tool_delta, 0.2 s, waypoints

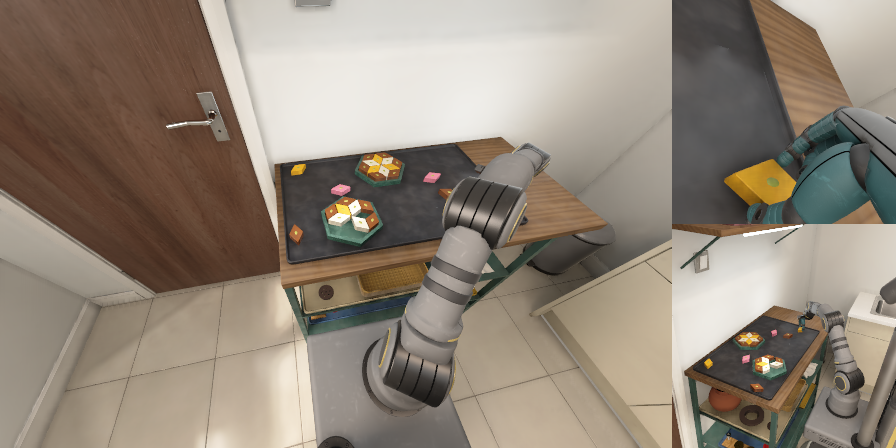R 485 500 529, 0 100 0, 63 0 78, 24, tips 13 14 104, 12 64 105, 5 36 62. Base. Camera 528, 0 77 64, 100 0 0

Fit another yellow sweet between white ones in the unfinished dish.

R500500501500500500494t500504500i500494500m500500500 B500500500
